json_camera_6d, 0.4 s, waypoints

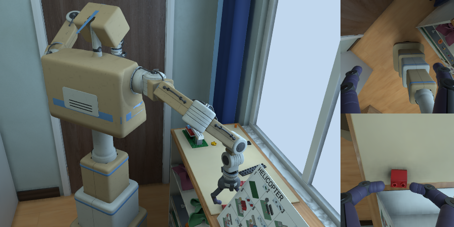R 238 383 1329, -3 89 46, 99 -3 12, 40, tips 0 -29 130, 0 28 131. L -308 -210 1835, -3 89 46, 89 24 -40, 126, tips 0 75 146, 0 -74 147. Base. Camera 1857, 3 -88 -46
{"right": {"position": [0.238, 0.383, 1.329], "rotation": [-0.124, -0.460, 0.879, 0.992, -0.034, 0.122], "gripper": 0.040, "thumb": [0.000, -0.029, 0.130], "index": [0.000, 0.028, 0.131]}, "left": {"position": [-0.308, -0.210, 1.835], "rotation": [0.461, -0.400, 0.792, 0.887, 0.237, -0.397], "gripper": 0.126, "thumb": [0.000, 0.075, 0.146], "index": [0.000, -0.074, 0.147]}, "base": [0.000, 0.000, 0.000]}

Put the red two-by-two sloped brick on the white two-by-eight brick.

{"right": {"position": [0.241, 0.409, 1.340], "rotation": [-0.125, -0.460, 0.879, 0.992, -0.035, 0.122], "gripper": 0.040, "thumb": [0.000, -0.029, 0.130], "index": [0.000, 0.028, 0.130]}, "left": {"position": [-0.308, -0.210, 1.835], "rotation": [0.461, -0.400, 0.792, 0.887, 0.237, -0.397], "gripper": 0.126, "thumb": [0.000, 0.075, 0.146], "index": [0.000, -0.074, 0.147]}, "base": [0.000, 0.000, 0.000]}
